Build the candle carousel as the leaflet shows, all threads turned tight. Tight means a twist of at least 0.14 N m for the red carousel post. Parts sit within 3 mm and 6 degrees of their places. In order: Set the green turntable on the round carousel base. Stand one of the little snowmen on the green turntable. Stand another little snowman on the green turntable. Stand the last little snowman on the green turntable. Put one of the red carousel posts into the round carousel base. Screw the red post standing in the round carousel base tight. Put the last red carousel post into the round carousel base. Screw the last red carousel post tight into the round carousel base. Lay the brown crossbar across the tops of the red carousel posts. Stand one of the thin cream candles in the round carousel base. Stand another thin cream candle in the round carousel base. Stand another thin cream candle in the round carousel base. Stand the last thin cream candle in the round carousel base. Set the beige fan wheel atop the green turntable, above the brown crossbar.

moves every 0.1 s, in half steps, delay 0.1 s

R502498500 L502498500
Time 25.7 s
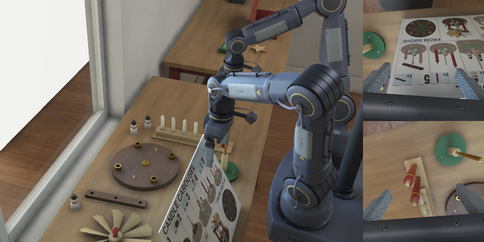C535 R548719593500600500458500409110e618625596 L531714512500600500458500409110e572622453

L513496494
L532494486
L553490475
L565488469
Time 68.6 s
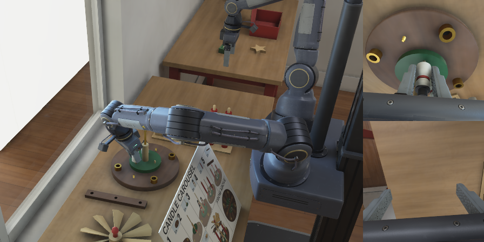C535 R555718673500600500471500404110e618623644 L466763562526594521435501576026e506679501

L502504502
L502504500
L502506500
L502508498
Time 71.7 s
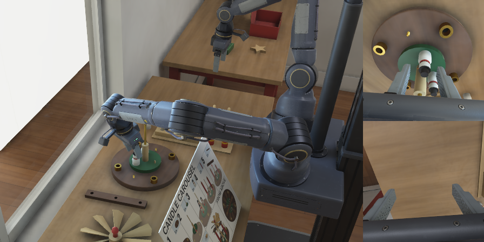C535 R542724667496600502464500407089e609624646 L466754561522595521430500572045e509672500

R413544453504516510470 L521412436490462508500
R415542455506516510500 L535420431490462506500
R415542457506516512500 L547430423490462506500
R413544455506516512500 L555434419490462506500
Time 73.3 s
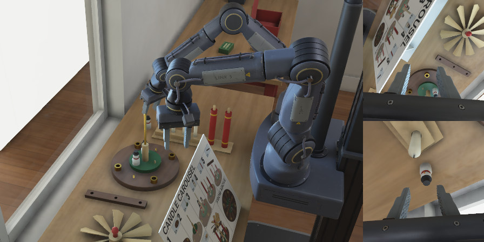C535 R474759632478595524428500431044e547653621 L502700502500600501402500479045e577623489

R502498502500500500500
hold
hold
hold
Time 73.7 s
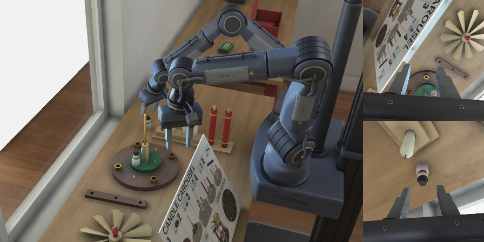C535 R473759632478595524427500431044e546653620 L502699501500600500403500477045e578622490

hold
hold
R502498504 L502498502
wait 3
R504520500
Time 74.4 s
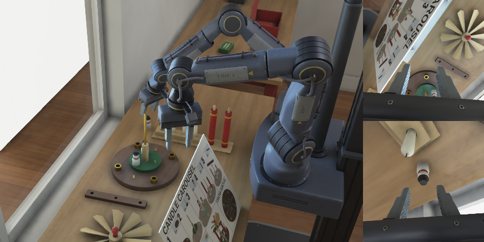C535 R473759632478595524427500431044e546653621 L502699501500600500403500477045e578623489

R504544500
R504560500500498500500
R502562500
R502554500
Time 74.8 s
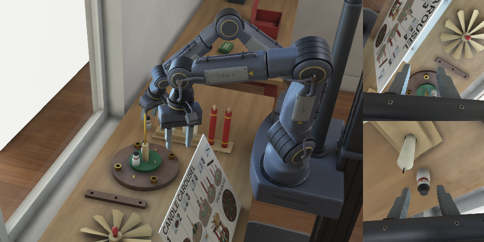C535 R473767632478595524428500431044e544657620 L502699501500600500403500477045e578623489

R502544500
R502524500
hold
hold
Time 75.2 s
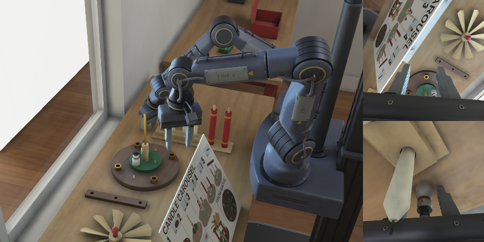C535 R473777632478595524428500431044e540663619 L502699501500600500403500477045e578623489

hold
R502498502498498500460
R502498502498498500460
R502498502500500500460
hold
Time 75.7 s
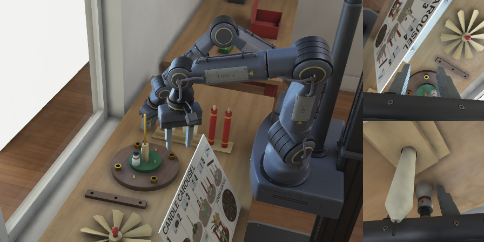C535 R474777632477595523429500430044e540663620 L502699501500600500403500477045e578623489

hold
R502498500500500500469
hold
hold
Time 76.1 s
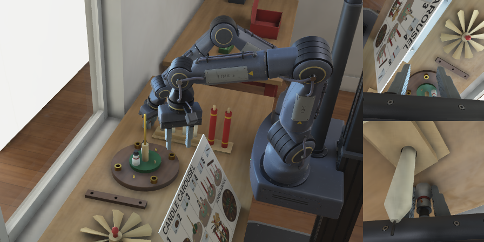C535 R473776632478595523428500430026e540663619 L502699501500600500403500477045e578623489

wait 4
R500474498
R498450490
R491436462500498502500
R489440436500496500500
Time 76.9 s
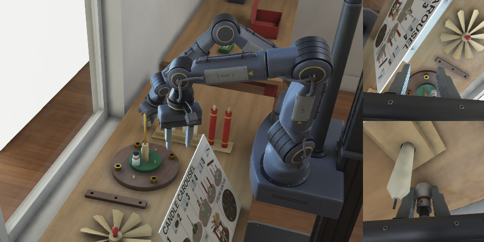C535 R473772631477595523428500430026e542660619 L502699501500600500403500477045e578623489

R503452416500494500500
R524462406500494500500
R542474405e525468450
R548478407500496500500
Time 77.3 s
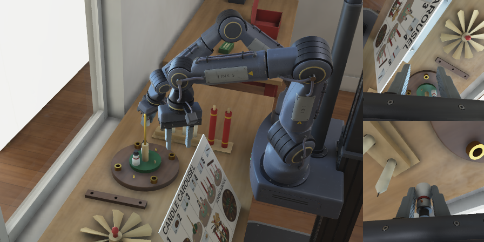C535 R474761615476595522431500428026e546654610 L502699501500600500403500477045e578623489

R550480409500494500500
R550478409500494500500
R550480407500496500500
R548480407500496500500
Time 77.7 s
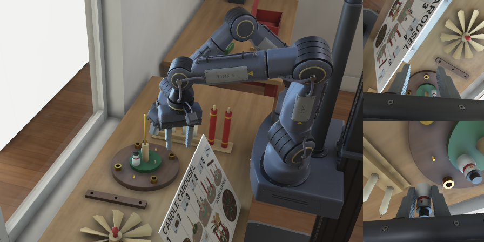C535 R483757595475594522434500425026e552647600 L502699501500600500403500477045e578623489

R536488405500494500500
R516496404500494500500
R485514414500494500500
R463528429
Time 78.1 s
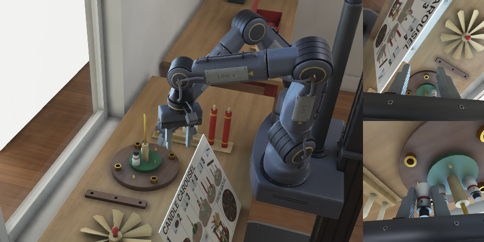C535 R490755575474594521436500423026e557646588 L502699501500600500403500477045e578623489

R467536459498496502500
R482536482
R494522496
R500508500500500500500 L504498502
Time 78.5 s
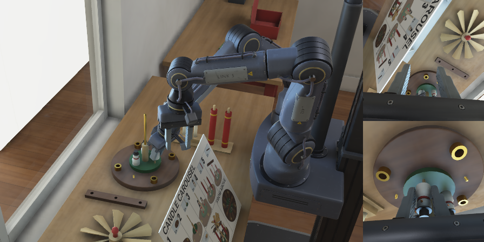C535 R484762564473594520438500421026e552655582 L502699501500600500403500477045e578623489

hold
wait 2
R502498502
R502498504500498500500
R500500504
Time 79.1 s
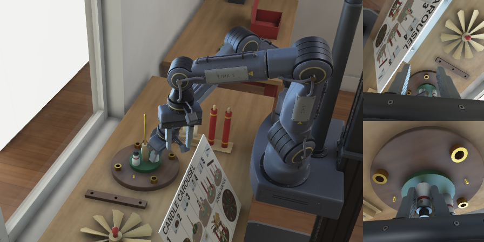C535 R484763564474594520439500421026e552656581 L502699501500600500403500477045e578623489

R500504504
R502506502
R502508502
R502508502
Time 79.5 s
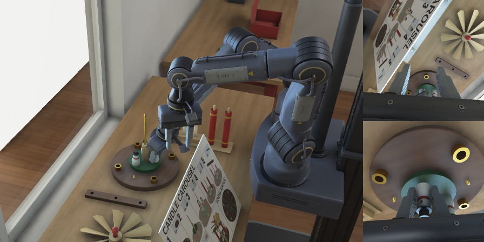C535 R483764565473594520439500421026e551657582 L502699501500600500403500477045e578623489

R502508502
R502508502
R502508500
R502504500
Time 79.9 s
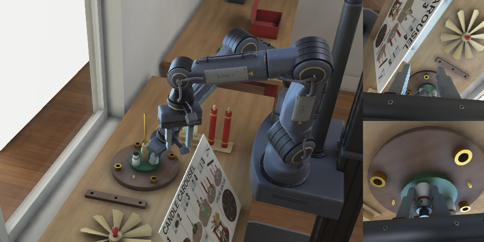C535 R483766565473594520439500421026e551658581 L502699501500600500403500477045e578623489

R502502500
hold
hold
R502498502
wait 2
R502498502500500500518
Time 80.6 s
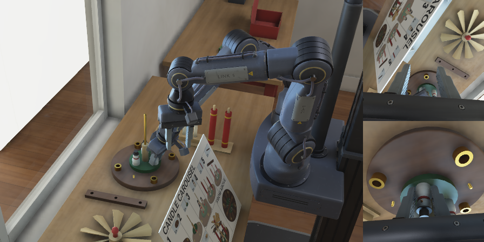C535 R483767565473594520439500421026e550659581 L502699501500600500403500477045e578623489

hold
hold
hold
hold
hold
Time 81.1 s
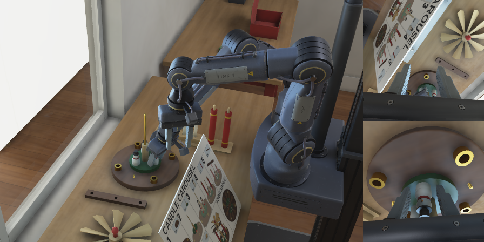C535 R483767565474594520439500421044e550659581 L502699501500600500403500477045e578623489

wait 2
R504474500500498500500
R504448500500496500500
R506430502498490498500
R514432510496484496500
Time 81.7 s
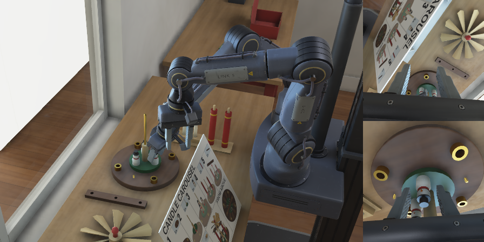C535 R484760565473594519441500419044e552655582 L502699501500600500403500477045e578623489

R536432527494476492500
R555434543494470490500
R569436553494466488500e538434597
R575438557494464486500
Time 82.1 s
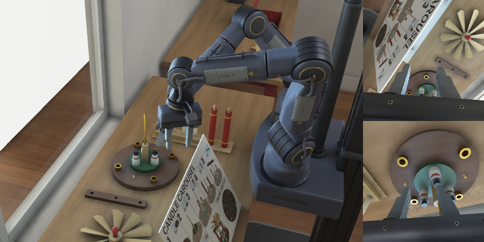C535 R492746571476596511457500410044e558643594 L502699501500600500403500477045e578623489

R577440559496464486500
R579442561496464486500
R581450561498466486500
R583460563498466486500
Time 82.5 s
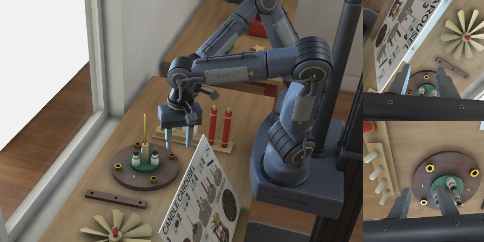C535 R507734583483599503481499402044e568631615 L502699501500600500403500477045e578623489

R587468565500464486500
R587476567500464484500
R587486565500466484500
R585492563500468486500
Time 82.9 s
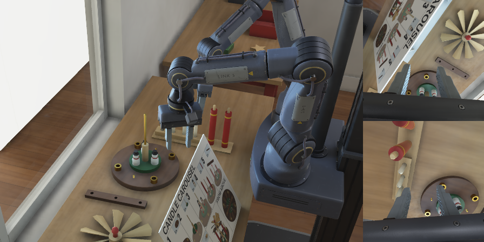C535 R524728596493600499507500400044e582626630 L502699501500600500403500477045e578623489

R567496549502476490500
R547498535502482492500
R526500518
R510500506
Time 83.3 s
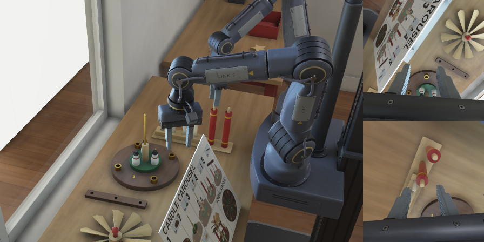C535 R537727606499600499523500403044e593624637 L502699501500600500403500477045e578623489

hold
hold
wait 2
R502526502
R502554502
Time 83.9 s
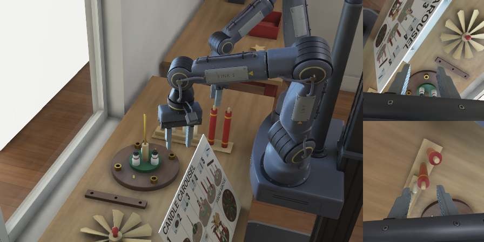C535 R537727606500600500523500403044e593624637 L502699501500600500403500477045e578623489

R502574502
R500576500
R502570500
R502556500
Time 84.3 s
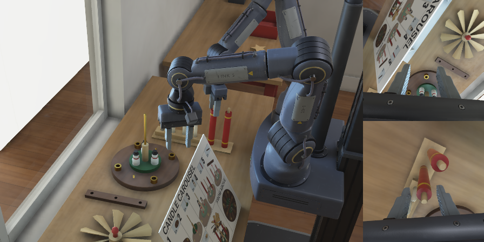C535 R537741606500600500523500403044e584627636 L502699501500600500403500477045e578623489

R504532500
hold
hold
hold
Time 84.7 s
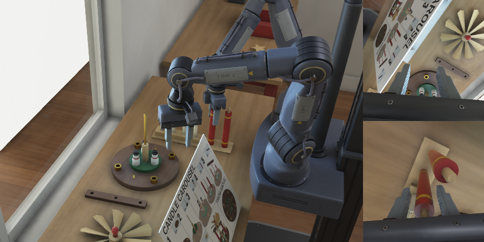C535 R537749606500600500523500403044e578629634 L502699501500600500403500477045e578623489

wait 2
R500498500
R500500498502500500500
R500500498
hold
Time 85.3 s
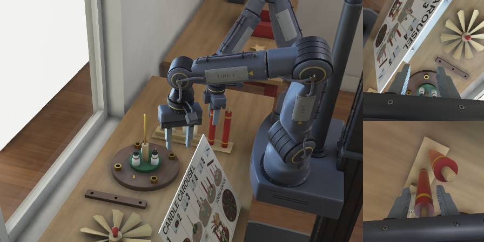C535 R537749606500600500523500403044e577629634 L502699501500600500403500477045e578623489

hold
hold
R502498502500500500460
R502498502500500500460
R502500500498500500460
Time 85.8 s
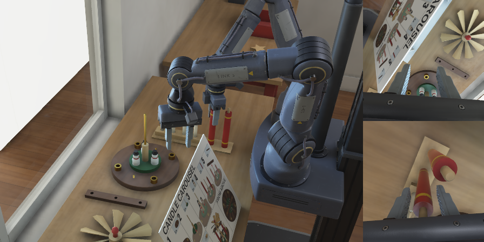C535 R537749606500600501523501403043e577629633 L502699501500600500403500477045e578623489

R502500500500500500465
R502500500500500500500
hold
hold
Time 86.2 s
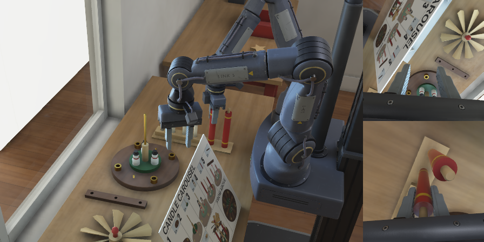C535 R537749606500600500523500403024e577629633 L502699501500600500403500477045e578623489

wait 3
R502478500
R500454500
R484440494500492500500
R466438485500484500500
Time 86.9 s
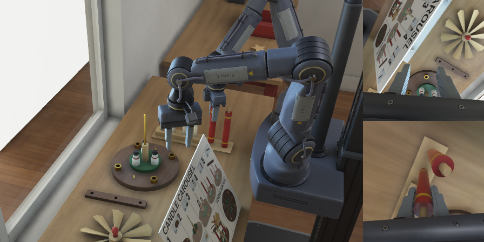C535 R536744606500600500523500403024e581628634 L502699501500600500403500477045e578623489

R438446473500474500500
R419458465500468500500
R407466460500462500500
R405470462500460500500
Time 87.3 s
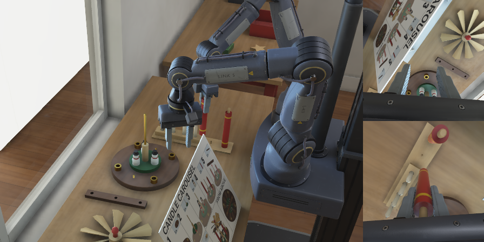C535 R525733601501600500539500408024e578629634 L502699501500600500403500477045e578623489

R405476466500462502500
R402486470498462502500
R402498474498462502500
R406514478500462502500
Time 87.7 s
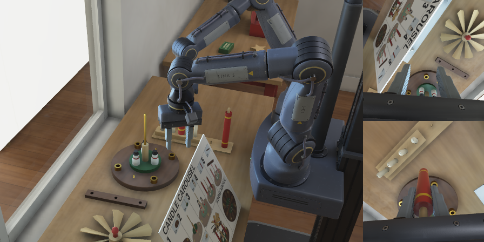C535 R504729593501600500564500423024e564636630 L502699501500600500403500477045e578623489

R418534479500464502500
R432552481500466502500
R458554489500476502500
R480546496500486502500
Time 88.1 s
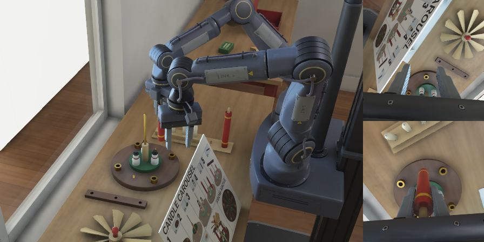C535 R486735589501600500581499442024e550649625 L502699501500600500403500477045e578623489

R496526500500494502500
hold
hold
hold
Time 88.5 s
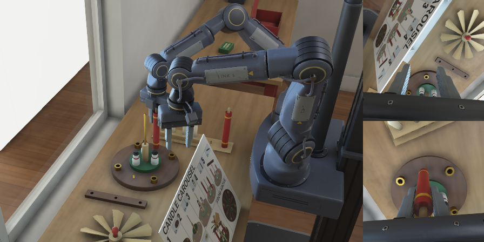C535 R484742588500600500585500448024e547653624 L502699501500600500403500477045e578623490

R502498500
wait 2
R502500500
R502502500
R502504500
R502506502
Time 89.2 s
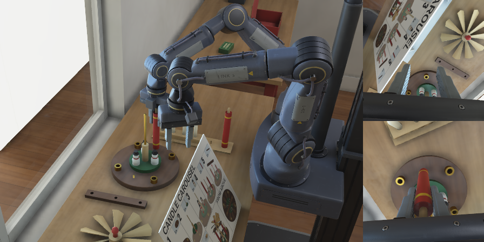C535 R483742588500600500585500447024e547653623 L502699501500600500403500477045e578623489

R502508502
R502508502
R502506500
R502504500
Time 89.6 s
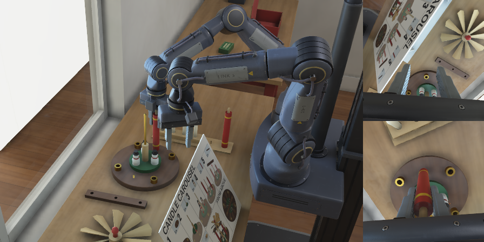C535 R483744588500600500585500447024e546654623 L502699501500600500403500477045e578623489

R502502500
R502500502
R502496500
hold
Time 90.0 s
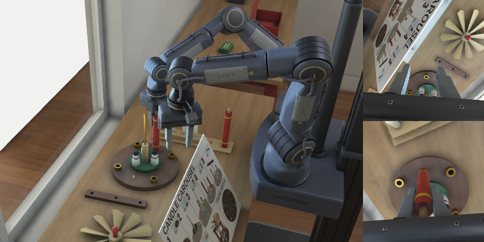C535 R483745588500600500585500447024e546654623 L502699501500600500403500477045e578623489

hold
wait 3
R502498500500544500500
R502498500500586500500
R502498500500606500500
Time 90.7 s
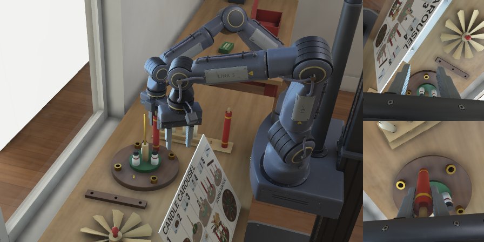C535 R483745588500600500572500431024e546654623 L502699501500600500403500477045e578623489

R502498498498606500500
R504498498498608500500
R504498498498610500500
R502498498498608500500
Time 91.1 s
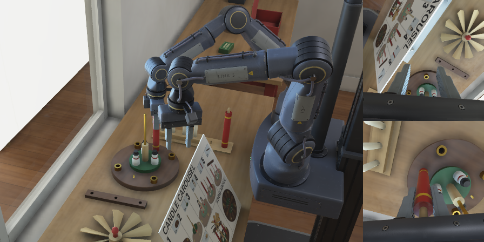C535 R483745588500600500504500400024e548651617 L502699501500600500403500477045e578623489

R502498498498608500500
R502498498498608500500
R502498496498610500500
R502498496498610500500
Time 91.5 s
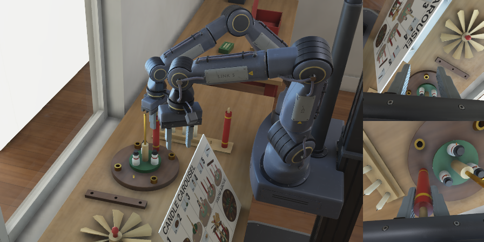C535 R483745588500600500432500426024e549649611 L502699501500600500403500477045e578623489

R502498496498608502500
R502498496498610502500
R502498496498608502500
R500498496500608502500
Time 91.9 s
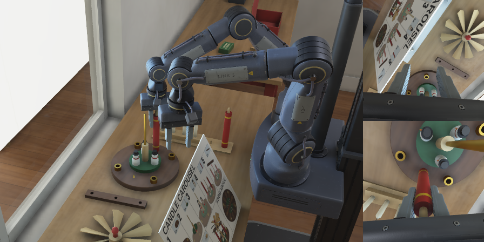C535 R484745588500600500400500495024e551648604 L502699501500600500403500477045e578623489

R500498496500608502500
R500498498500610502500
R502498498500608502500e504504472
R502498500500608502500
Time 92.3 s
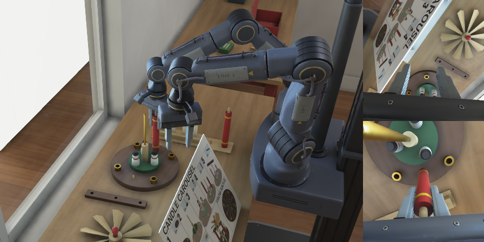C535 R484745588500600500426500567024e552648596 L502699501500600500403500477045e578623489

R502498500500600502500
R500498500500564502500e505506468
hold
hold
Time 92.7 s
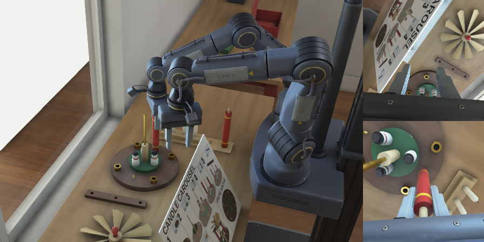C535 R484745588500600500474500597024e553649591 L502699501500600500403500477045e578623489

hold
R500498500500500502512
hold
hold
hold
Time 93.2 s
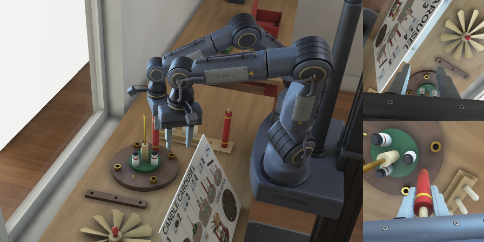C535 R483745588500600500475500597028e553650590 L502699501500600500403500477045e578622489

hold
hold
R504498502500474500500
R504498502500432500500
R502500502500400500500
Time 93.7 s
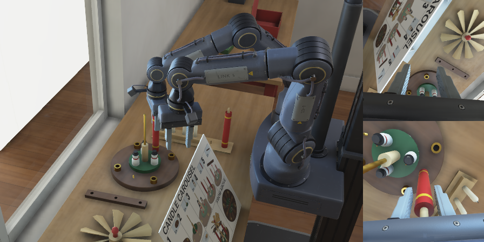C535 R483745587500600500469500595036e553649590 L502699501500600500403500477045e578622489

R502500502500388500500
R502498502500386500500
R504498502500386500500
R502498500500386500500
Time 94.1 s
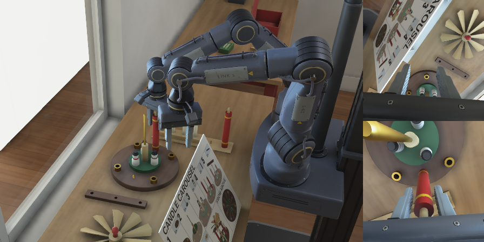C535 R483745588500600500412500548036e552648597 L502699501500600500403500477045e578622489

R502498500500388500500
R502498502500386500500
R504498502500386500500
R504498500500388498500
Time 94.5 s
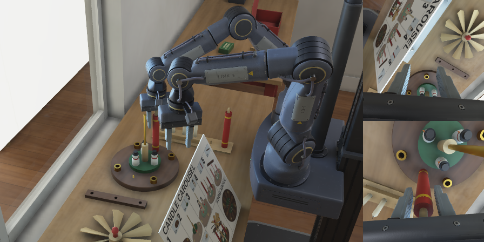C535 R483745588500600500405500468036e550648604 L502699501500600500403500477045e578622489

R502498500500386498500
R502500502498386500500
R502500502498388500500
R502498502500388500500
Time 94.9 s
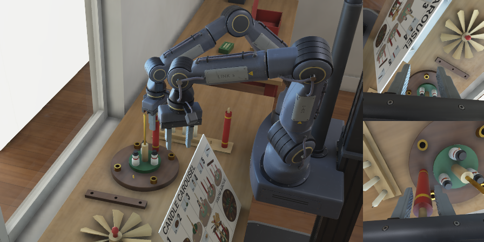C535 R483745587501600500457500410036e549650611 L502699501500600500403500477045e578622489

R502498500500386500500
R502498500500386500500
R504500502500388500500
R504500502500386500500
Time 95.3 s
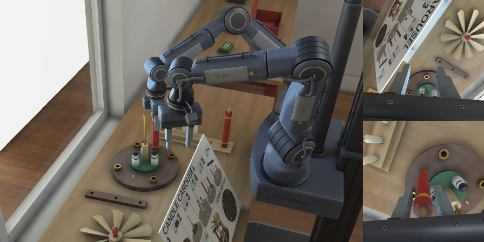C535 R483745588501600500536500407036e547652617 L502699501500600500403500477045e578622489

R502498502500388500500
R502498502500386500500
R502498500500388500500
R502498502500386500500
